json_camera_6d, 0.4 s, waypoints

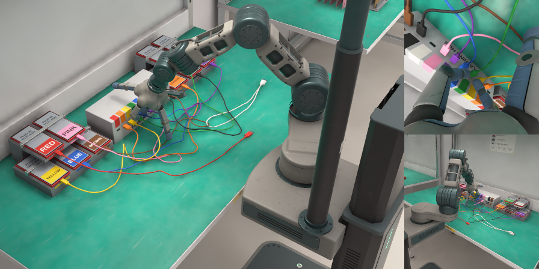R -203 -70 1832, -38 50 78, -57 53 -63, 16, tips 0 -18 157, 124 0 138, 0 17 158, -124 0 138. Base. Camera 1201, 0 -77 -64
{"arm": {"position": [-0.203, -0.070, 1.832], "rotation": [0.723, 0.686, -0.084, -0.574, 0.529, -0.625], "gripper": 0.016, "thumb": [0.000, -0.018, 0.157], "index": [0.124, 0.000, 0.138], "middle": [0.000, 0.017, 0.158], "ring": [-0.124, 0.000, 0.138]}, "base": [0.000, 0.000, 0.000]}

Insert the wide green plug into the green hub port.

{"arm": {"position": [-0.193, -0.062, 1.831], "rotation": [0.735, 0.669, -0.110, -0.574, 0.528, -0.626], "gripper": 0.004, "thumb": [0.000, -0.013, 0.154], "index": [0.121, 0.000, 0.140], "middle": [0.000, 0.007, 0.153], "ring": [-0.121, 0.000, 0.140]}, "base": [0.000, 0.000, 0.000]}
